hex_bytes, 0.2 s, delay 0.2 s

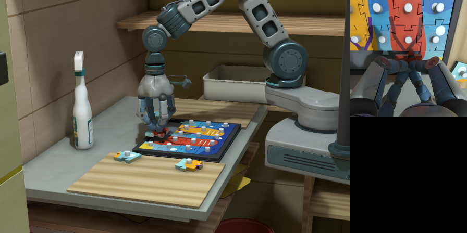R -64 550 1658, 0 100 0, -89 0 -45, 9, tips 0 -15 156, 14 0 157, 0 13 157, -13 0 157. Base. Camera 614, 0 30 95, 100 2 0

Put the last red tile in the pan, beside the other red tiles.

80280582A800800800FFF8007F580C800800800800800800800800800800800800
